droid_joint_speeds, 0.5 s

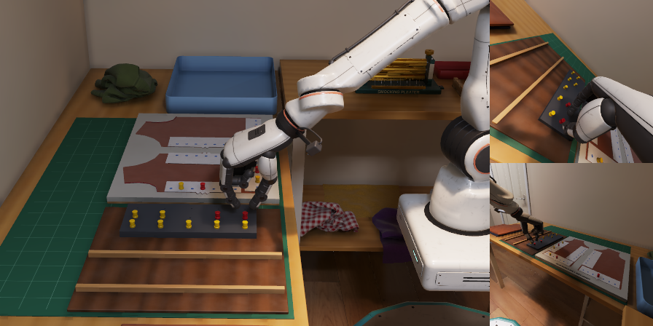R joints -12 -5 131 -48 23 39, 560 67 65, 5 -13 -99, 100 0 5, 5, tips 21 47 176, 23 86 178, 8 62 106, -14 57 93, -30 55 85. Torso joints 347. Base. Camera 562 1293 785, 0 -89 -46, -100 0 1

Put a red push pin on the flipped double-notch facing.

[-0.01, 0.03, 0.02, -0.09, -0.04, 0.12, 0.95, 0.000, 0.000, 0.000, 0.000, 0.000, 0.000, 0.000, 0.000, 0.000, 0.000, 0.000, 0.000, 0.000, 0.000, 0.000, 0.000, 0.000, 0.000, 0.000]
